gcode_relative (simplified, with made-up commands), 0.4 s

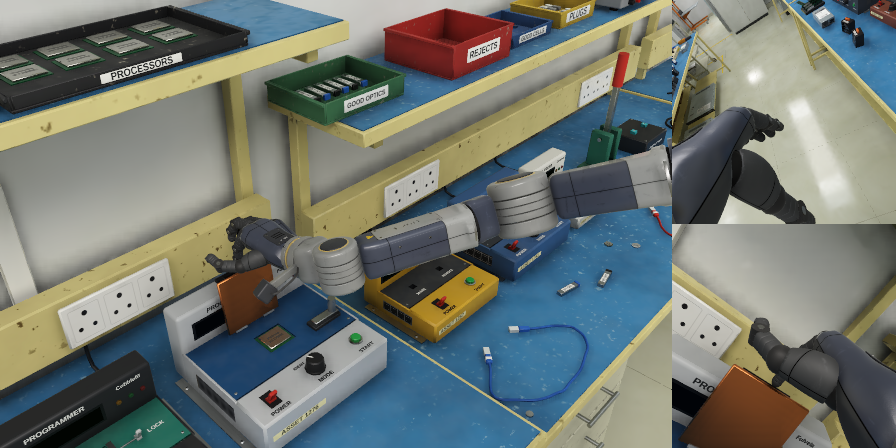R 481 -796 179, 0 -59 -81, 0 -81 59, 0, tips 80 74 78, 21 54 125, 4 102 125, -13 103 122, -29 102 104. L 473 -10 386, -2 -18 -98, -100 -7 3, 96, tips 15 12 123, 21 -106 124, 4 -106 125, -13 -107 122, -28 -104 102. Camera 979 -38 836, -57 -61 -54, -72 69 -2

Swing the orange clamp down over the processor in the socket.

T1 G91 G1 X0.0 Y17.8 Z-14.4 A-0.7 B0.0 C0.0 S0.0
T1 M100 (thumb) 2.3 -2.4 0.0
T2 G91 G1 X0.3 Y-0.1 Z-0.1
